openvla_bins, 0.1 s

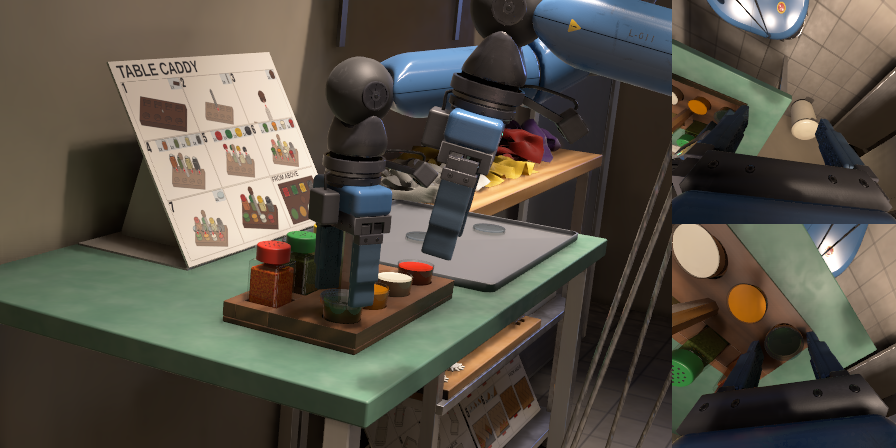R 9 71 1277, -8 97 23, 53 23 -82, 62. L 107 8 1092, -25 94 25, -20 20 -96, 94. Base. Camera 422, 8 -97 -23

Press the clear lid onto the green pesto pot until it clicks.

128 127 128 128 128 128 168 128 128 128 128 128 128 255 128 128 128
